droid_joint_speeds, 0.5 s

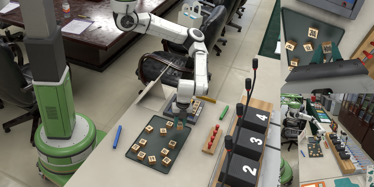R joints -13 72 108 103 -68 -77 -9, 619 -272 67, 0 0 -100, 100 6 0, 29. Torso joints 483. Base. Camera 429 -1313 1042, -1 80 -61, 100 3 3

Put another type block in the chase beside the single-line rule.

[-0.60, -0.10, -0.09, 0.30, 0.11, -0.25, -1.54, 0.80, -0.003, 0.000, 0.000, 0.000]
